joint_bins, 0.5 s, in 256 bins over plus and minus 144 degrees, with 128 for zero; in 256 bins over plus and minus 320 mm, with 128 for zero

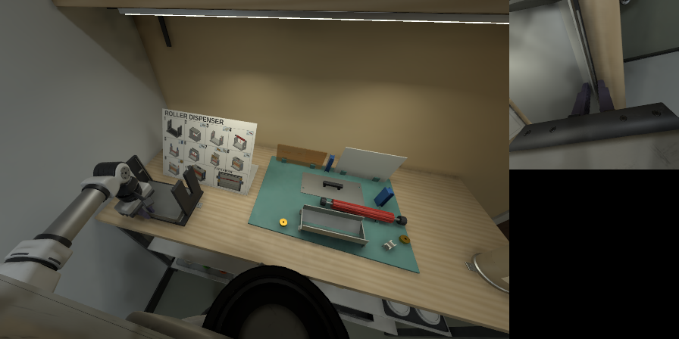R joints -112 90 96 95 91 84 107, 468 487 28, 1 0 -100, -100 -1 -1, 16. Torso joints 672. Base. Head 14 46. Camera 248 19 605, 67 17 -72, 24 -97 0

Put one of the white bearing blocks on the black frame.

128 131 125 129 125 130 128 36 128 128 128 128 128 128
